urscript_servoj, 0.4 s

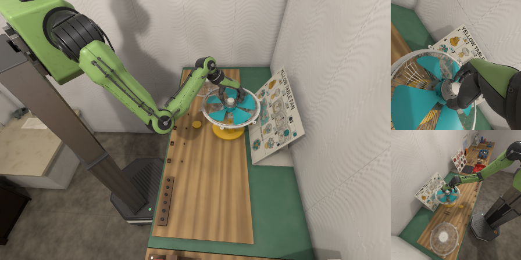R joints 9 30 104 -86 30, 492 -401 220, -11 -20 -97, 85 -52 1, 55, tips 15 13 124, 21 82 125, 4 83 125, -13 83 122. Torso joints 929. Base. Camera -77 -792 887, 40 46 -79, 70 -71 -7
servoj([0.1498, 0.5224, 1.8165, -1.5032, 0.5173])
rq_move(109)
set_thumb([0.015, 0.013, 0.124])
set_index([0.021, 0.082, 0.125])
set_middle([0.004, 0.083, 0.125])
set_ring([-0.013, 0.083, 0.122])
set_torso([0.929])
set_base([0.000, 0.000, 0.0000])

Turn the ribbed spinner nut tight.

servoj([0.1513, 0.5215, 1.8167, -1.5062, 0.5195])
rq_move(120)
set_thumb([0.015, 0.017, 0.124])
set_index([0.021, 0.076, 0.125])
set_middle([0.004, 0.079, 0.125])
set_ring([-0.013, 0.079, 0.122])
set_base([0.000, 0.000, -0.0005])
